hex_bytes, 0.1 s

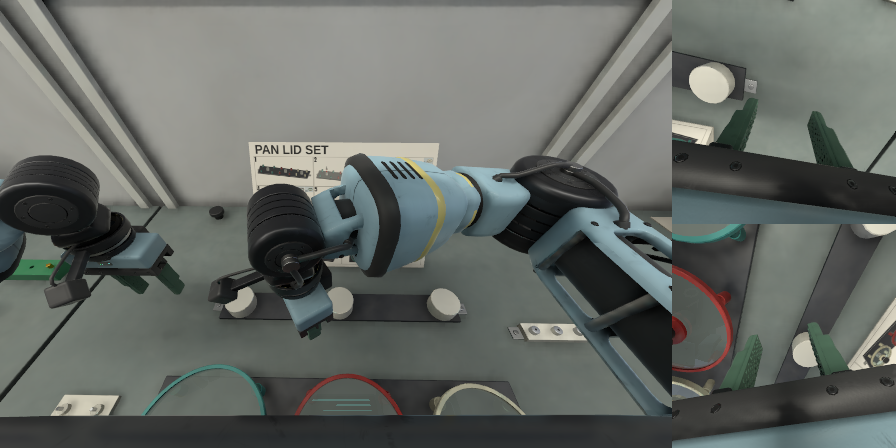R -51 372 150, 0 100 0, -51 0 86, 52. L -321 368 201, 0 100 0, -100 0 1, 57. Base. Head 0 46. Camera 495, 0 72 70, 100 0 0

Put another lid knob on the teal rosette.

80080080080080080086D7E180D7FB8008008007BB804802800800800
